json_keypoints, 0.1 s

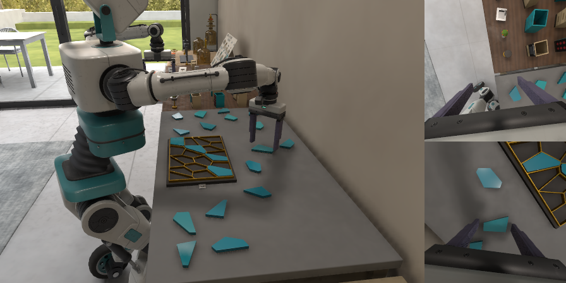R 537 -277 41, -1 0 -100, -32 95 0, 92. L 390 360 141, 0 0 -100, 90 -44 0, 128. Base. Camera -180 -1049 568, 47 76 -45, 85 -53 0
{"right": {"points": [537.7, -276.6, 160.9, 554.6, -330.0, 40.8, 518.8, -223.5, 40.9]}, "left": {"points": [389.6, 360.0, 261.1, 455.9, 327.6, 141.0, 323.1, 392.9, 141.2]}, "base": [0.0, 0.0, 0.000]}

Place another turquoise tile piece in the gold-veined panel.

{"right": {"points": [537.5, -275.5, 160.3, 555.5, -329.3, 40.5, 519.9, -222.7, 40.0]}, "left": {"points": [389.6, 360.1, 261.3, 455.9, 327.6, 141.2, 323.1, 392.8, 141.4]}, "base": [-0.2, 0.0, 0.000]}
